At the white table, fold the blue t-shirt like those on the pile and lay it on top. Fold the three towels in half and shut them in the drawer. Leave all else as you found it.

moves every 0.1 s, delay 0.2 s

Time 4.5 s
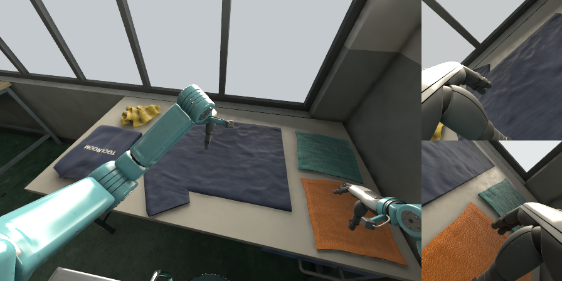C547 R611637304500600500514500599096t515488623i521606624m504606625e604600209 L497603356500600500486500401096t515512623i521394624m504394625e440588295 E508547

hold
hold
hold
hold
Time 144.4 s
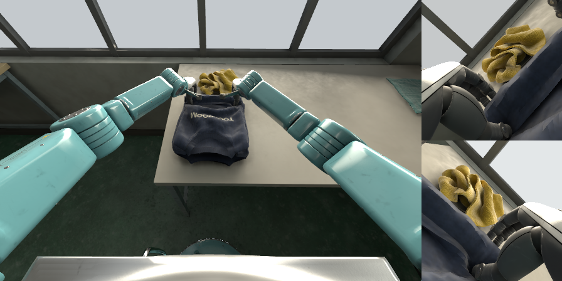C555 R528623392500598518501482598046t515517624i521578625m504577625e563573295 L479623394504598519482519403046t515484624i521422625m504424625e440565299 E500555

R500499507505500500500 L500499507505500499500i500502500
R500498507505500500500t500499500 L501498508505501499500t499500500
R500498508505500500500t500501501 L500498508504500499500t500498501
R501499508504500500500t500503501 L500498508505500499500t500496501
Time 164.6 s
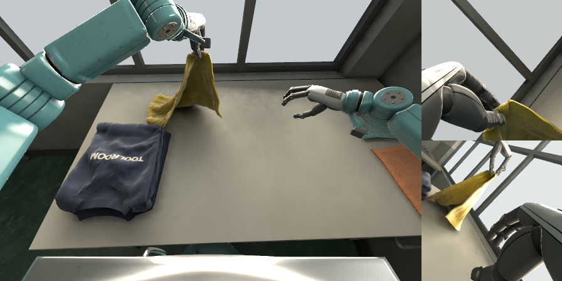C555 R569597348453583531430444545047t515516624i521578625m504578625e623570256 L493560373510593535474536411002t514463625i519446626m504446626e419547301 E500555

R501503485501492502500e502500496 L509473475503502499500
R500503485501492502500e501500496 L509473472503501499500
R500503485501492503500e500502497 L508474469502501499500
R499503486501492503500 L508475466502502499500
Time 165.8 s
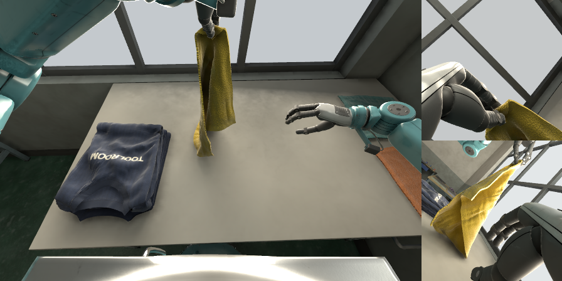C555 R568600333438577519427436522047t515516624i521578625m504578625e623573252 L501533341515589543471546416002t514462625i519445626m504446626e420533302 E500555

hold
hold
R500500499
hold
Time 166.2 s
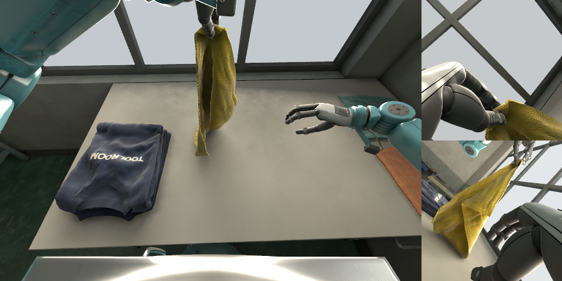C555 R568600333438577519427436522047t515516624i521578625m504578625e623573252 L501533341515589543471546416002t514462625i519445626m504446626e420533302 E500555

hold
hold
hold
hold
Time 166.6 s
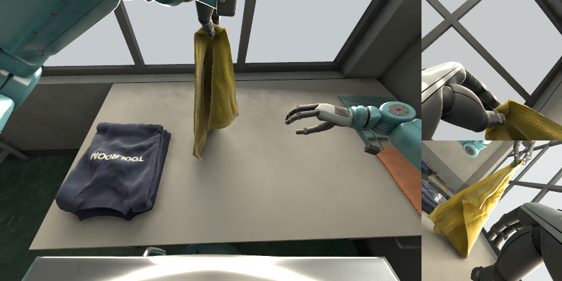C555 R568600332438577519427436522047t515516624i521578625m504578625e623573252 L501533341515589543471546416002t514462625i519445626m504446626e420533302 E500555

hold
hold
hold
hold
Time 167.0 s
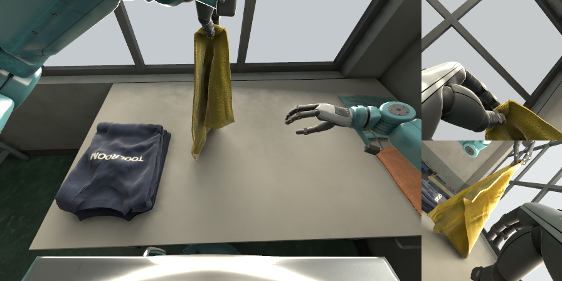C555 R568600332438577519427436522047t515516624i521578625m504578625e623573252 L501533341515589543471546416002t514462625i519445626m504446626e420533302 E500555

hold
hold
hold
hold
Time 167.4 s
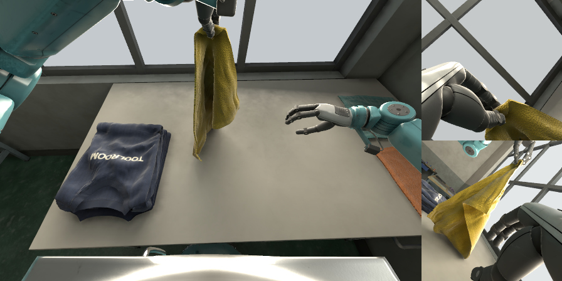C555 R568600332438577519427436522047t515516624i521578625m504578625e623573252 L501533341515589543471546416002t514462625i519445626m504446626e420533302 E500555

hold
hold
hold
hold
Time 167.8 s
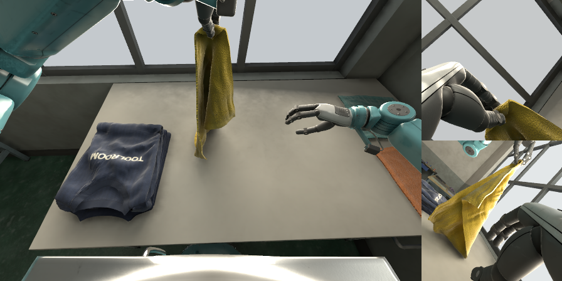C555 R568600332438577519427436522047t515516624i521578625m504578625e623573252 L501533341515589543471546416002t514462625i519445626m504446626e420533302 E500555

hold
hold
hold
hold
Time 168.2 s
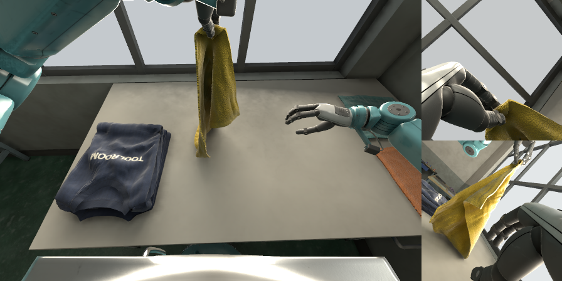C555 R568600332438577519427436522047t515516624i521578625m504578625e623573252 L501533341515589543471546416002t514462625i519445626m504446626e420533302 E500555

hold
hold
hold
hold
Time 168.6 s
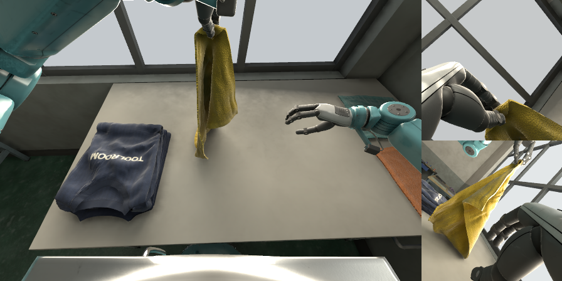C555 R568600332438577519427436522047t515516624i521578625m504578625e623573252 L501533341515589543471546416002t514462625i519445626m504446626e420533302 E500555

hold
hold
hold
hold
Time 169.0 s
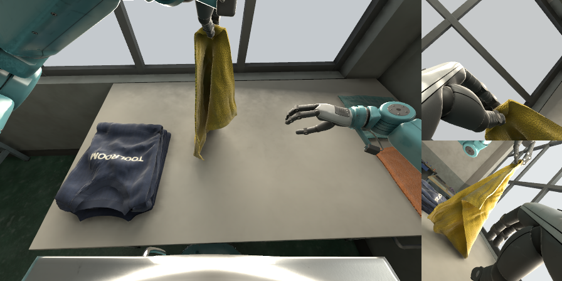C555 R568600332438577519427436522047t515516624i521578625m504578625e623573252 L501533341515589543471546416002t514462625i519445626m504446626e420533302 E500555

hold
hold
hold
hold
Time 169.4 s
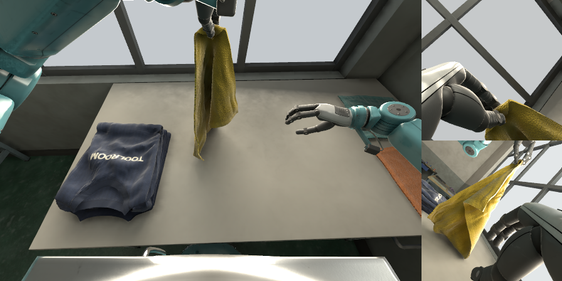C555 R568600332438577519427436522047t515516624i521578625m504578625e623573252 L501533341515589543471546416002t514462625i519445626m504446626e420533302 E500555

hold
hold
hold
hold
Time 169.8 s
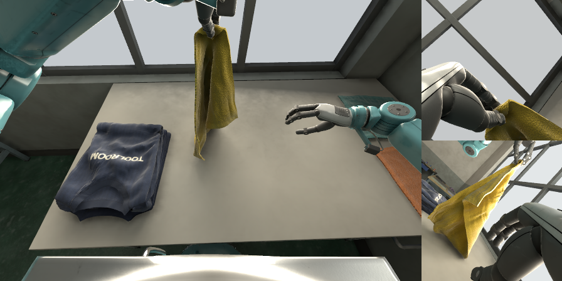C555 R568600332438577519427436522047t515516624i521578625m504578625e623573252 L501533341515589543471546416002t514462625i519445626m504446626e420533302 E500555

hold
hold
hold
hold
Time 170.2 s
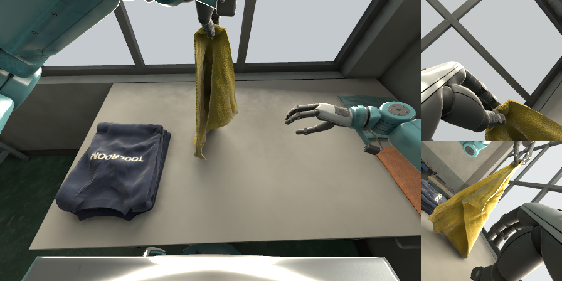C555 R568600332438577519427436522047t515516624i521578625m504578625e623573252 L501533341515589543471546416002t514462625i519445626m504446626e420533302 E500555

hold
hold
hold
hold
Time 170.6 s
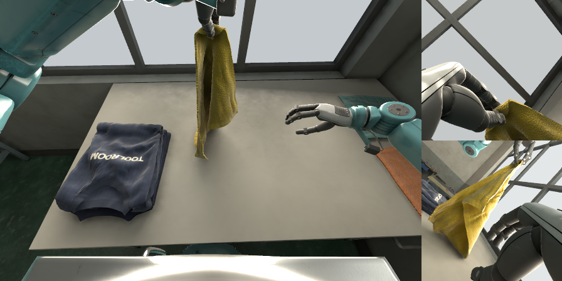C555 R568600332438577519427436522047t515516624i521578625m504578625e623573252 L501533341515589543471546416002t514462625i519445626m504446626e420533302 E500555

hold
hold
hold
hold
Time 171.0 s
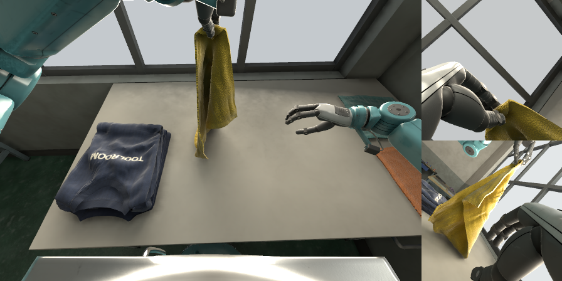C555 R568600332438577519427436522047t515516624i521578625m504578625e623573252 L501533341515589543471546416002t514462625i519445626m504446626e420533302 E500555

hold
hold
hold
hold
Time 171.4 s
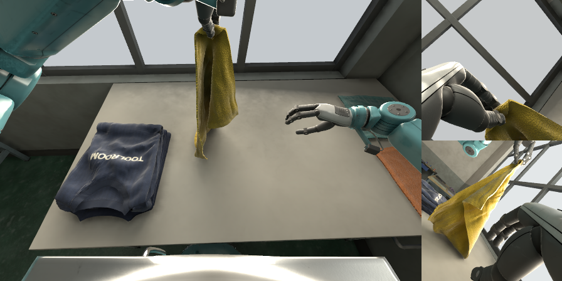C555 R568600332438577519427436522047t515516624i521578625m504578625e623573252 L501533341515589543471546416002t514462625i519445626m504446626e420533302 E500555

hold
hold
hold
hold
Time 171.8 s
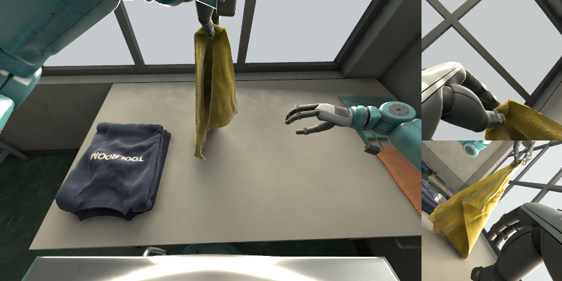C555 R568600332438577519427436522047t515516624i521578625m504578625e623573252 L501533341515589543471546416002t514462625i519445626m504446626e420533302 E500555

hold
hold
hold
hold
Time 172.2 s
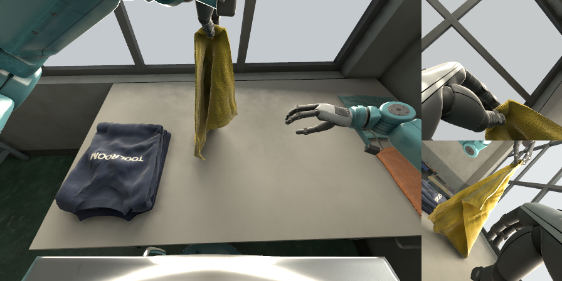C555 R568600332438577519427436522047t515516624i521578625m504578625e623573252 L501533341515589543471546416002t514462625i519445626m504446626e420533302 E500555

hold
hold
hold
hold
R496498501496500502500
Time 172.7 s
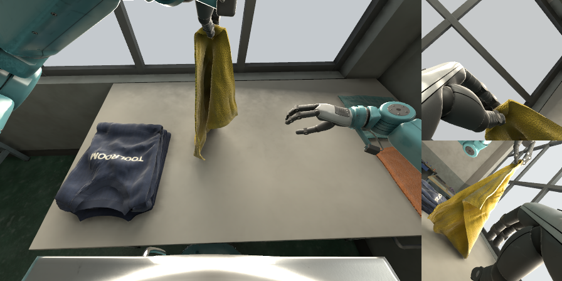C555 R568600332438577519427436522047t515516624i521578625m504578625e623573252 L501533341515589543471546416002t514462625i519445626m504446626e420533302 E500555

R493497502492501503500
R490495503488503505500
R488494504485504506500
R486494504484504507500
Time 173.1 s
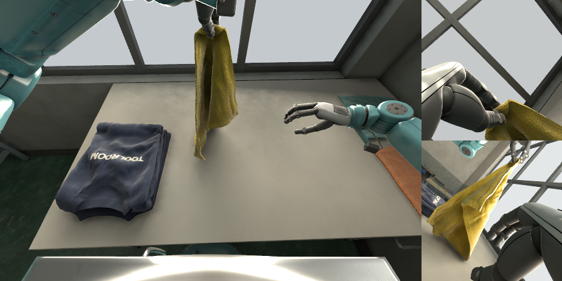C555 R566599333437576515428435526047t515516624i521578625m504578625e622573253 L501533341515589543471546416002t514462625i519445626m504446626e420533302 E500555

R487495504484504507500
R487495504484504507500
R487494504483504507500
R486494504483504507500
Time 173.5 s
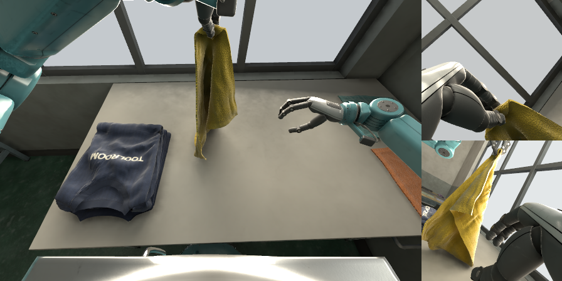C555 R561597334430572501436437545047t515516624i521578625m504578625e621574255 L501533341515589543471546416002t514462625i519445626m504446626e420533302 E500555

R486495504484504507500e499498505
R486495504484504507500
R487494504484504507500
R487495503484504507500
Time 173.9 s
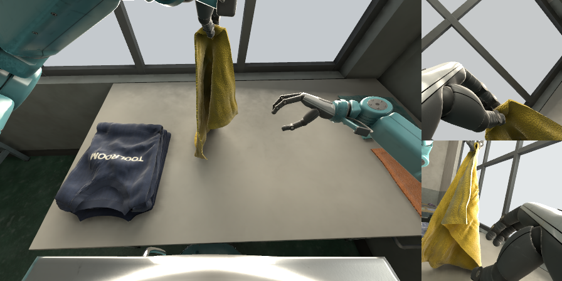C555 R554594335423563489446445563047t515516624i521578625m504578625e619574258 L501533341515589543471546416002t514462625i519445626m504446626e420533302 E500555

R487495503484504507500
R486495503484504507500
R486495503484504507500
R487496503483504507500
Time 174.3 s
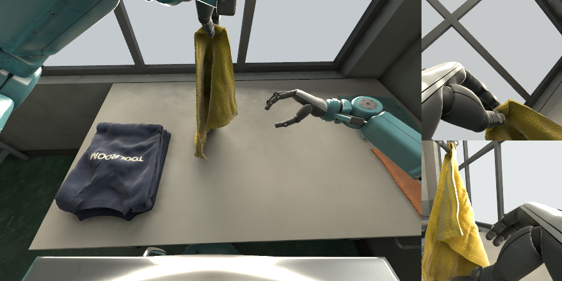C555 R549591336416550480455457578047t515516624i521578625m504578625e618574260 L501533341515589543471546416002t514462625i519445626m504446626e420533302 E500555

R487496503483504507500e496505501
R486495503484504507500
R486495503484505507500
R487495503484505507500
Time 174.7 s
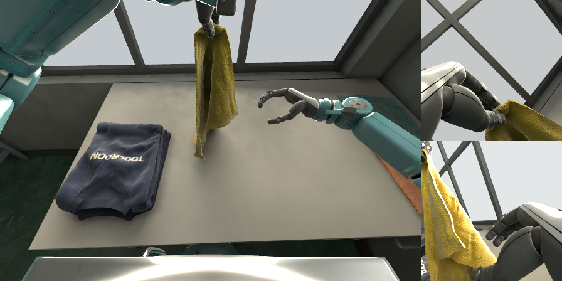C555 R543589337410535474464474589047t515516624i521578625m504578625e617575261 L501533341515589543471546416002t514462625i519445626m504446626e420533302 E500555

R487496502484504507500
R490497502487503505500
R493498501491502503500
R496498500496501502500
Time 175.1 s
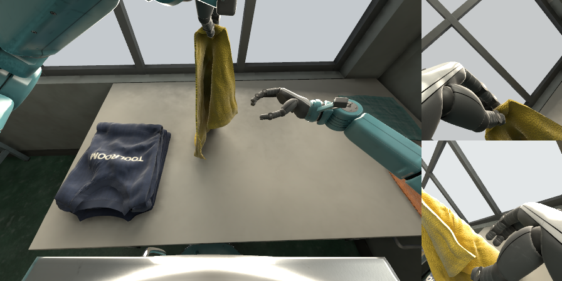C555 R536586338405519473472493596047t515516624i521578625m504578625e616576262 L501533341515589543471546416002t514462625i519445626m504446626e420533302 E500555

R499499500
hold
hold
R494501499
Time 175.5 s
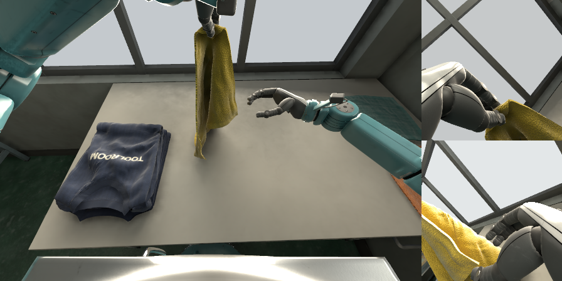C555 R534585339404514474473500596047t515516624i521578625m504578625e616575262 L501533341515589543471546416002t514462625i519445626m504446626e420533302 E500555

R486502497
R479502495
R475502494
R473502494
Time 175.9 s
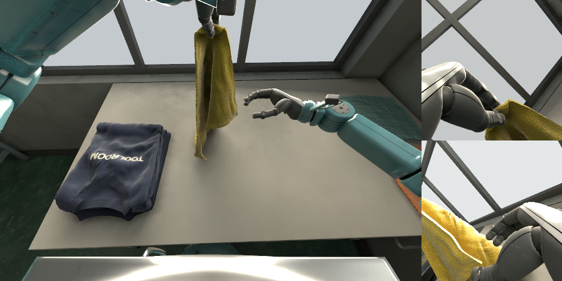C555 R531585338404514474473500596047t515516624i521578625m504578625e615576263 L501533341515589543471546416002t514462625i519445626m504446626e420533302 E500555

R474503494
R479502495
R485502496
hold
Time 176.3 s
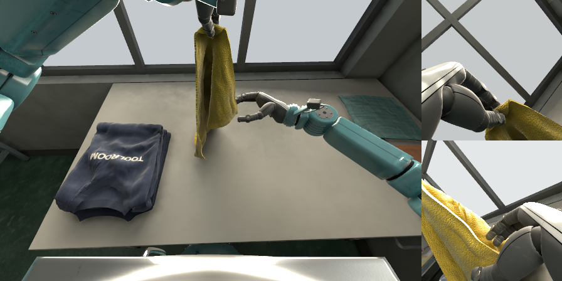C555 R520587335405514474473500596047t515516624i521578625m504578625e612578265 L501533341515589543471546416002t514462625i519445626m504446626e420533302 E500555

R498500499
R500500500
hold
hold
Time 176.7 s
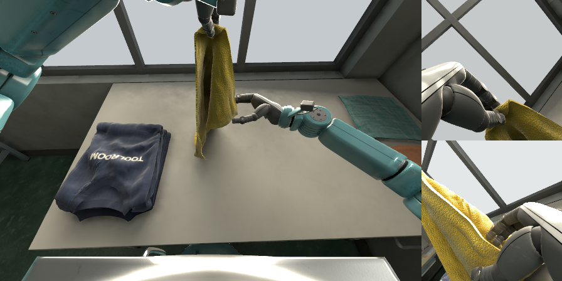C555 R517587335404514474473499596047t515516624i521578625m504578625e611579266 L501533341515589543471546416002t514462625i519445626m504446626e420533302 E500555

Rt500505500i500495500m500495500
hold
Ri500495500
Rt500504500i500495500m500495500
Rt500504500i500495500m500495500
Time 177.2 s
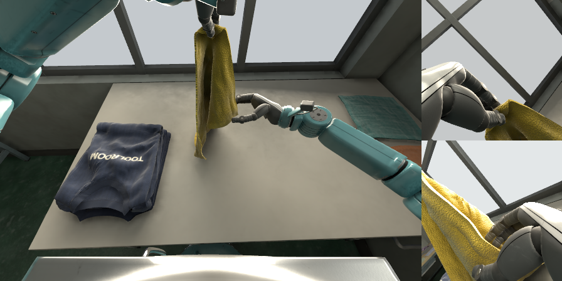C555 R517587335404514474473499596039t515520624i521574625m504574625e611579266 L501533341515589543471546416002t514462625i519445626m504446626e420533302 E500555

Rt500504500i500495500
Rt500505500i500495500m500495500
Rt500505500i500495500m500495500
Rt500505500i500495500
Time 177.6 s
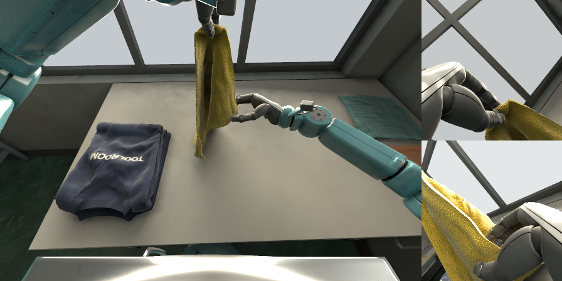C555 R517587335404514474473499596030t515524625i521568625m504569625e611579266 L501533341515589543471546416002t514462625i519445626m504446626e420533302 E500555

Rt500505500i500495500m500495500
Rt500505500i500495500m500495500
Rt500505500i500495500m500495500
Rt500505500i500495500m500495500
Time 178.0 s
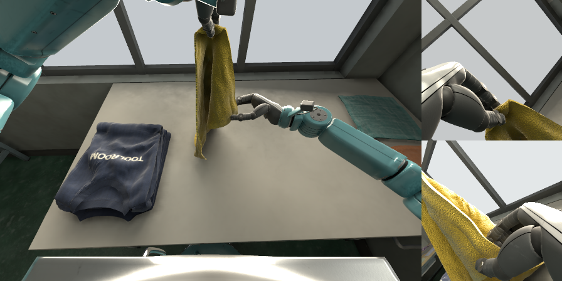C555 R517587335404514474473499596018t515530625i521562625m505563625e611579266 L501533341515589543471546416002t514462625i519445626m504446626e420533302 E500555

Rt500505500i500495500m500495500
Rt500505500i500494500m500495500
Rt500505500i500494500m500495500
Rt500505500i500494500m500495500
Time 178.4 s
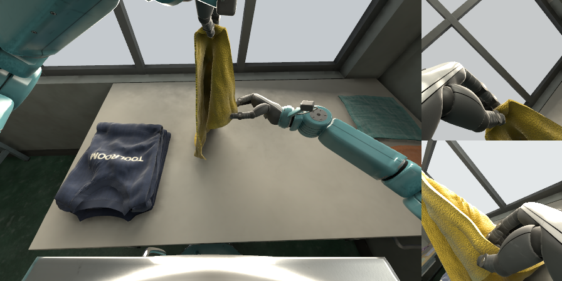C555 R517587335404514474473499596006t515536625i521556626m505557625e611579266 L501533341515589543471546416002t514462625i519445626m504446626e420533302 E500555

Rt500506500i500493499m500495500
Rt500508499m500495500
Rt500505499i500496499m500494500
Rt500509497i499494498m500497498
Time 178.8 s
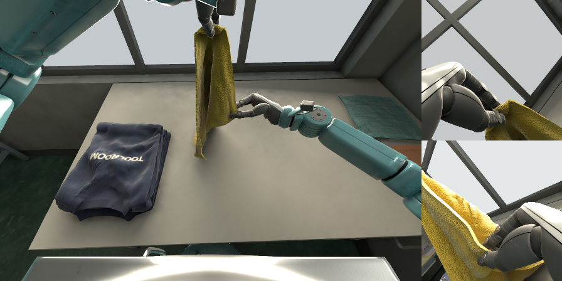C555 R517587335404514474473499596000t515537626i522552626m504553626e611579266 L501533341515589543471546416002t514462625i519445626m504446626e420533302 E500555

Rt501517494i498488495m500495496
Rt502525490i497484493m500493495
Rt502526490i498483493
hold
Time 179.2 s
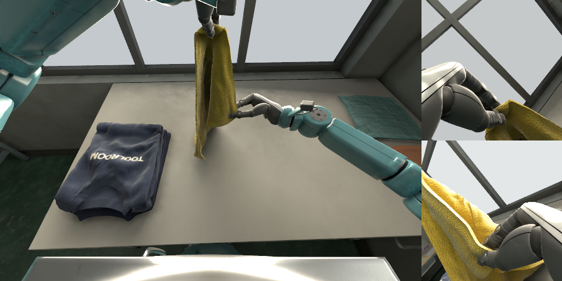C555 R517587335404514474473499596000t515538626i521552626m504552626e611579266 L501533341515589543471546416002t514462625i519445626m504446626e420533302 E500555

hold
hold
hold
hold
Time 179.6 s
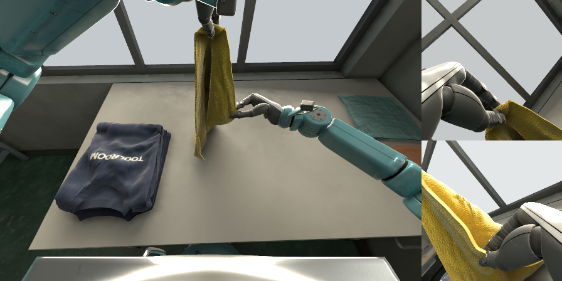C555 R517587335404514474473499596000t513538625i517551626m503551625e611579266 L501533341515589543471546416002t514462625i519446626m504446626e420533302 E500555

hold
hold
hold
R504497501501501497500 L499499500
R509493501503502493500 L497499499
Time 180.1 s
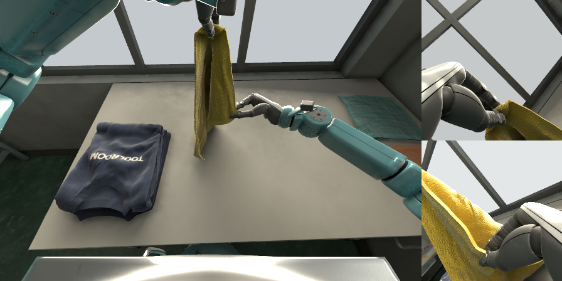C555 R517587335404514474473499596000t513538625i517551626m503551626e611579266 L501533341515589543471546416002t514462625i519446626m504446626e420533302 E500555

R514488501506504490500 L495498498501499500500
R517486501507504488500 L493499498
R517484501508504487500 L493499498500499500500
R516483501508504487500 L493499498500499500500
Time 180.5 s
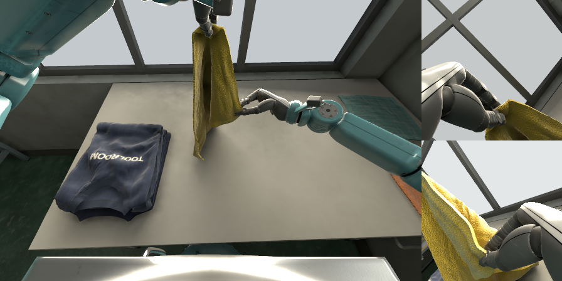C555 R521584335406526479477497597000t513538625i517551626m503551626e616573266 L500533340515589544471546416002t514462625i519445626m504446626e419533301 E500555

R515482501507504487500 L493498498500498500500
R514481501507505487500 L493498498
R513480500508505487500 L493498498500499500500
R512479500508504488500 L493499498500499500500
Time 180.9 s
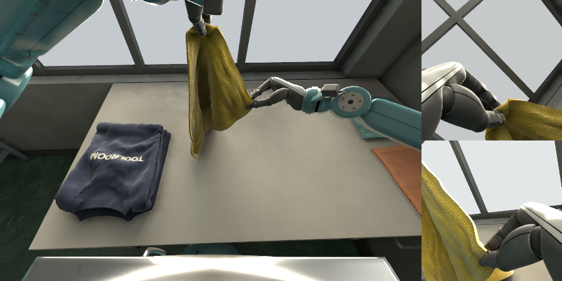C555 R528577336412545488482490598000t513538625i517551626m503551626e623558265 L497532339514589544473546416002t514462625i519445626m504446626e417533301 E500555

R512479500507504487500e506477495 L493499498500498500500
R512478501507505487500 L494498498
R511476501508505487500 L493498498
R510476501508504487500 L493499498500499500500
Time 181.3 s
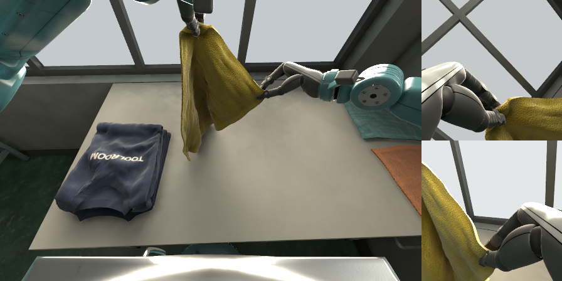C555 R534569337421562500486482597000t513538625i517551626m503551626e627546263 L493532339513589545475546415002t514462625i519445626m504446626e415533300 E500555

R508475500507504487500 L493499498500498500500
R506474500507505487500 L493498498
R502474500508505487500 L493498498501499500500
R499474499508504487500 L493498498501499500500
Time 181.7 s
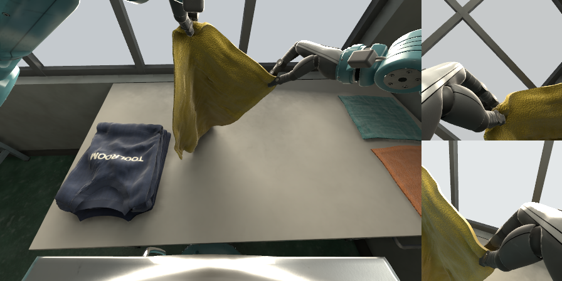C555 R539559337435575513488473596000t513538625i517551626m503551626e628540261 L491531338512589545476546415002t514462625i519446626m504446626e413533299 E500555

R498473499507504488500 L493498498500498500500
R498473499507504488500 L493498497
R498472499508504487500e491481513 L494499497500499500500
R497471499508505487500 L493499498500499500500
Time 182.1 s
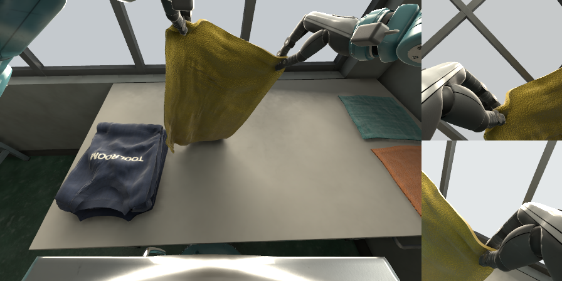C555 R539548338451583526489465593000t513538625i517551626m503551626e627536265 L488530337512588546478547414002t514462625i519446626m504446626e411533299 E500555

R497470499508505487500 L493499498500498500500
R497472499507504487500 L493498498
R498477500506503490500 L495498499
R498484500504503493500 L496499499
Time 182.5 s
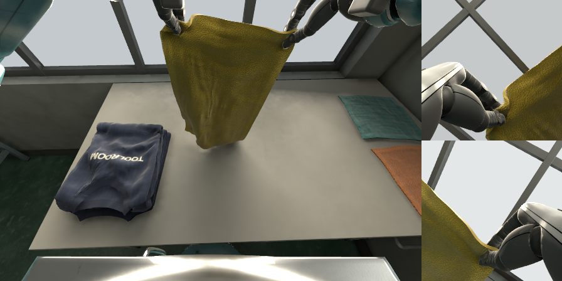C555 R539536338470587538487456589000t513538625i517551626m503551626e623528271 L485530336511588546480547414002t514462625i519446626m504446626e409533298 E500555

R499492500 L498500500500499500500e496496498
R500497500 L499500500e498497499
hold
hold
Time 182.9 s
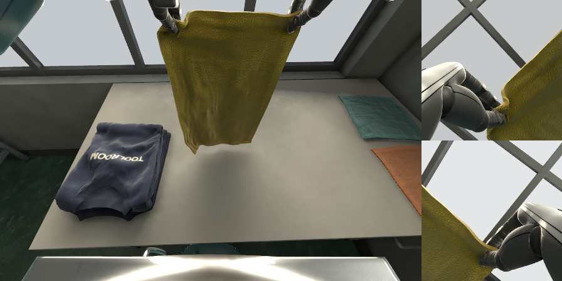C555 R538530338479588543486453587000t513538625i517551626m503551626e619523275 L483530336510588546481547414002t514462625i519446626m504446626e408532297 E500555

hold
hold
hold
hold
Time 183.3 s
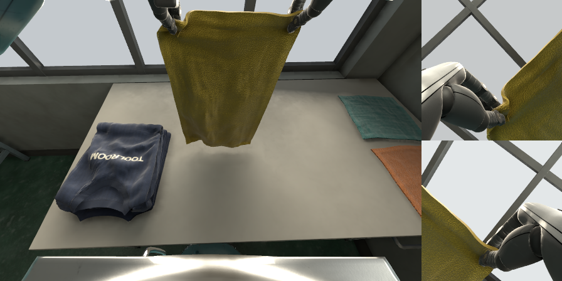C555 R538530338479588543486453587000t513538625i517551626m503551626e619523275 L483530336510588546481547414002t514462625i519446626m504446626e408532297 E500555

hold
hold
hold
hold
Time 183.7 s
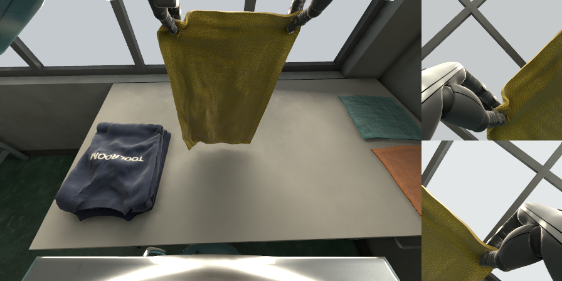C555 R538530338479588543486453587000t513538625i517551626m503551626e619523275 L483530336510588546481547414002t514462625i519446626m504446626e408532297 E500555

hold
hold
hold
hold
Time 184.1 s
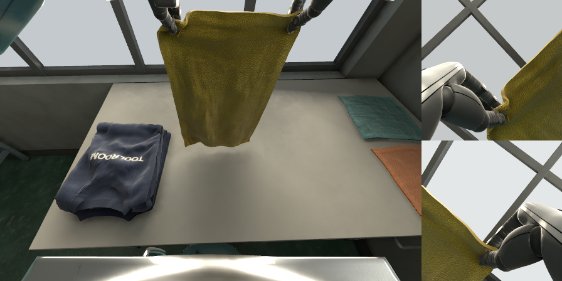C555 R538530338479588543486453587000t513538625i517551626m503551626e619523275 L483530336510588546481547414002t514462625i519446626m504446626e408532297 E500555

hold
hold
hold
hold
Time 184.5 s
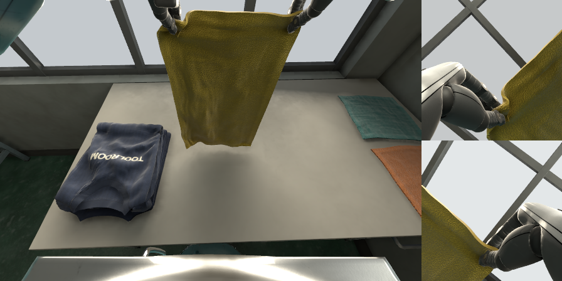C555 R538530338479588543486453587000t513538625i517551626m503551626e619523275 L483530336510588546481547414002t514462625i519446626m504446626e408532297 E500555

hold
hold
hold
hold
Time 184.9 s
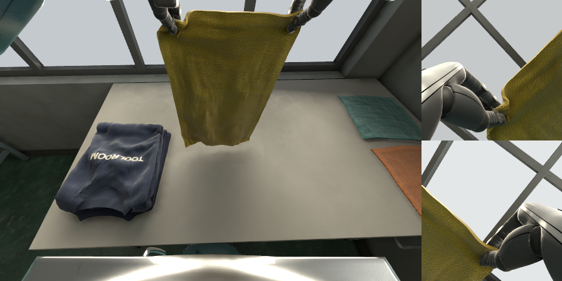C555 R538530338479588543486453587000t513538625i517551626m503551626e619523275 L483530336510588546481547414002t514462625i519446626m504446626e408532297 E500555

hold
hold
hold
hold
